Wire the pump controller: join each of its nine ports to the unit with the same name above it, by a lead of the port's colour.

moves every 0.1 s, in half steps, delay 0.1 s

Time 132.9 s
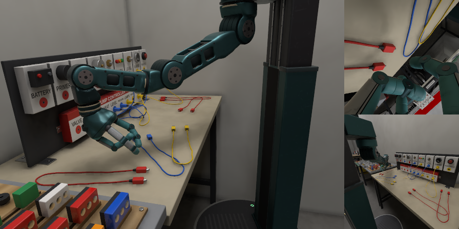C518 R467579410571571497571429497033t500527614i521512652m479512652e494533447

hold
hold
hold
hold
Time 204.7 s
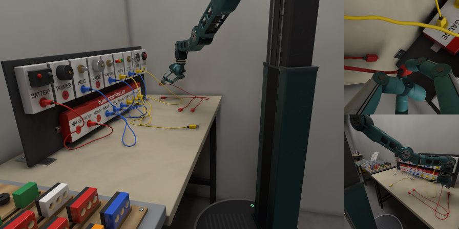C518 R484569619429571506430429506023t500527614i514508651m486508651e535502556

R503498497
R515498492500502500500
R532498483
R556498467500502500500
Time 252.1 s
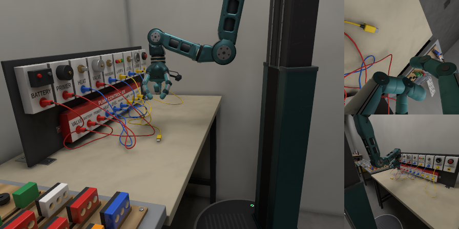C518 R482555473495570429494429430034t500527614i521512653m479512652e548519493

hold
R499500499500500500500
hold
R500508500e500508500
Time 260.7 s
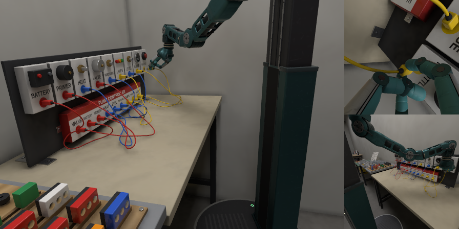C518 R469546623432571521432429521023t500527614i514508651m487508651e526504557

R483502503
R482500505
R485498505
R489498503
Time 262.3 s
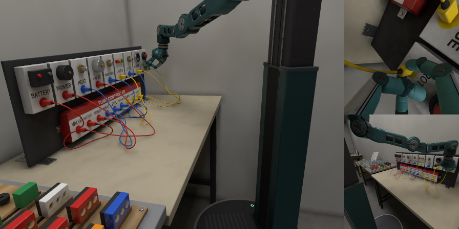C518 R461546625433571520432430521022t500527614i514508650m488507649e520490561

R500500497
R507500496
R507500496
hold
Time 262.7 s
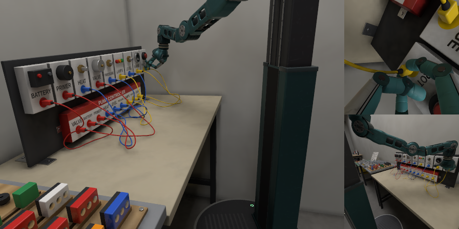C518 R462546625432571521433429521023t500527614i514508651m487508650e522496559

hold
Ri498499497m501499497
R506500497i510506498m491505498
Rm491505498
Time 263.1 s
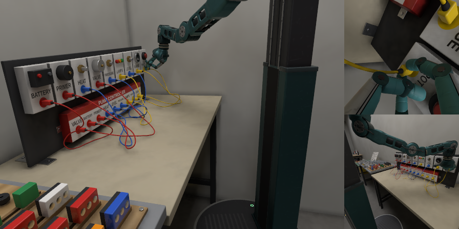C518 R462546625432571521432429521025t500527614i515509651m485509650e522496559

R501498499i510506498m491505497
R499500499i503502502m495503502
Ri498499503m500500504
Ri496498503m504498503
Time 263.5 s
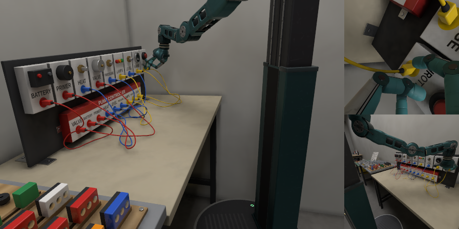C518 R463546625432571521432429521039t500527614i525514650m476514649e522497559

Ri496498502m503498503
hold
hold
hold
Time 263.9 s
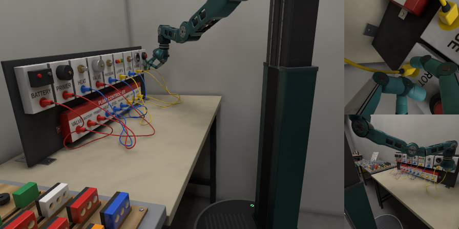C518 R463546625432571521432429521034t500527614i521512653m479512653e522497559

hold
R513498495
R528494491m501500500
R553492484506500503500
R573488478512500508500
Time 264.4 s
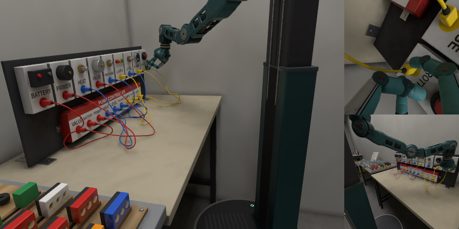C518 R466545623432571521432429520034t500527614i520512653m479512653e526505556

R584490472519500512500
R584490469527498518500
R585488465530498517500
R591484462529500513500
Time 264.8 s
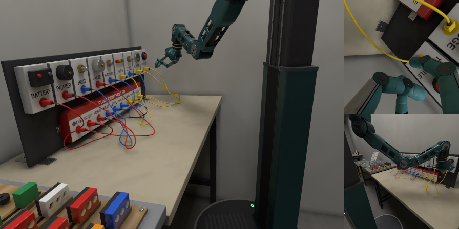C518 R484543618426559531440421508033t500527614i520512653m480512653e540525544

R595482460526500511500
R595482460524500509500
R587482463520502505500
R573484467513502501500
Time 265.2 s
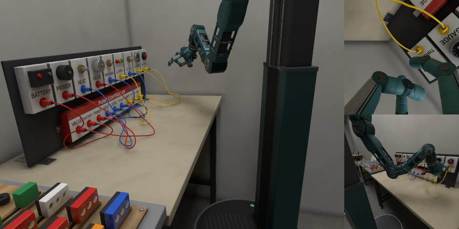C518 R504539610422547542446416493033t500527614i520512653m480512653e552536531

R553488476506500500500
R536494485504500498500
R521496492503500500500
hold
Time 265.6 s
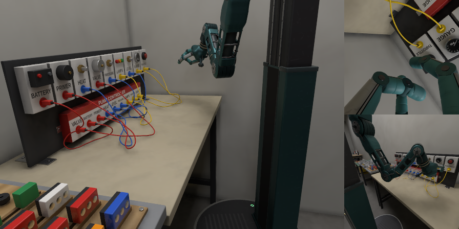C518 R514537605423545545445417489033t500527614i520512653m480512653e556538527

hold
hold
Rt500485520i496498500m504498500
Rt500450538i501501500m499501500
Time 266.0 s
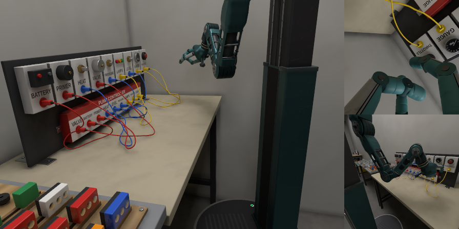C518 R515536605422545545446417489033t500527615i520512653m480512653e556538527

Rt500452532i507504500m493504500
Rt500458516i512507500m488507500
Rt500478504i515509500m485509500
Rt500478501i516509500m484509500
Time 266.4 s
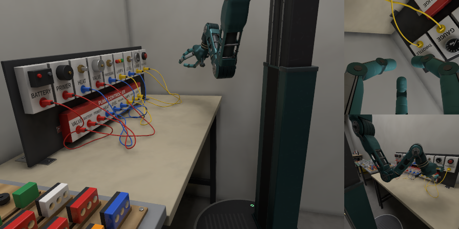C518 R515536605422545545446417489044t500472652i528516653m472516653e556538527

Rt500481501i516509500m484509500
Rt500479500i516509500m484509500
Rt500480500i516509500m484509500
Rt500481499i516509499m484509499
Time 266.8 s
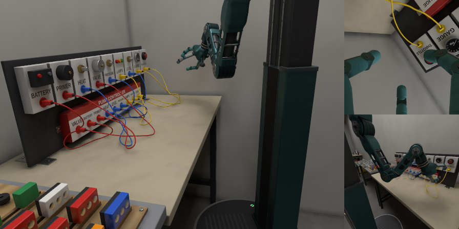C518 R515536605422545545446417489092t500447653i547527653m453527653e556538527

Rt500484499i516509499m484509499
Rt500482500i513507500m487507500
Rt500485500i510506500m490506500
Ri508504500m492504500
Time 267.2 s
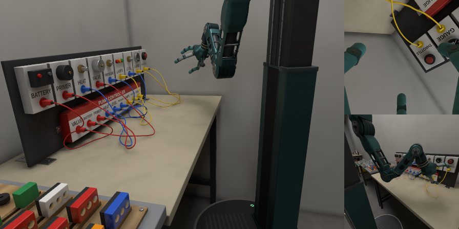C518 R515536605422545545446417489137t500422653i566538653m434538653e556538527

Rt500496500i506503500m494503500
Rt500499500
Rt500499500
hold
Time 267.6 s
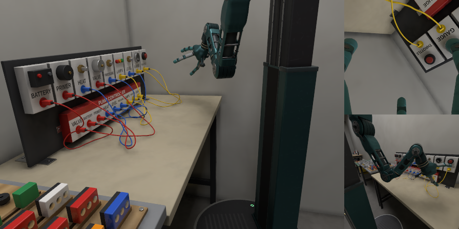C518 R515536605422545545446417489148t500416652i573542653m427542653e556538527

hold
hold
hold
hold
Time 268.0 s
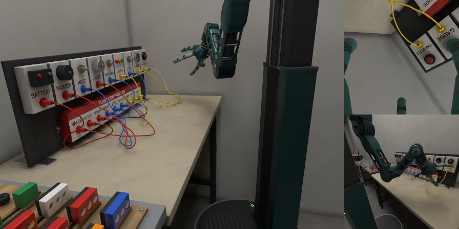C518 R515536605422545545446417489148t500415652i573542653m427542653e556538527

hold
hold
hold
hold
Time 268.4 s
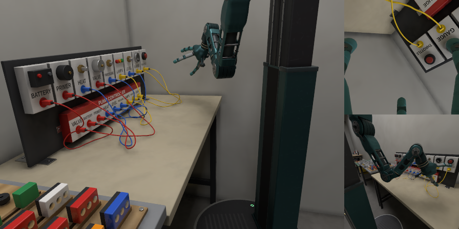C518 R515536605422545545446417489148t500415652i573542653m427542653e556538527

done
